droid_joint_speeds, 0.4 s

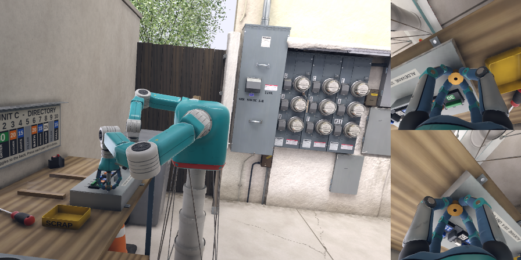R joints 99 18 -98 101 -87 64 -164, 343 19 84, 2 -1 -100, 9 100 0, 20, tips 0 -18 122, 16 0 122, 0 16 122, -18 0 122. L joints 38 67 -41 124 -104 95 165, 360 315 93, -1 0 -100, -29 96 0, 21, tips 0 17 122, 17 0 122, 0 -17 122, -17 0 122. Torso joints 500. Base. Camera 51 1288 521, -2 -99 -17, -100 0 9

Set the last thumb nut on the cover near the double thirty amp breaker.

[0.00, 0.00, 0.00, 0.00, 0.00, 0.00, 0.00, 0.95, 0.000, 0.000, 0.000, 0.000, 0.000, 0.000, 0.000, 0.002, 0.000, 0.000, 0.000, 0.000, -0.02, -0.01, -0.02, -0.01, -0.04, -0.02, -0.01, 0.96, 0.000, 0.000, 0.000, 0.000, 0.000, 0.000, 0.000, 0.000, 0.000, 0.000, 0.000, 0.000, 0.000, 0.000, 0.000, 0.000]
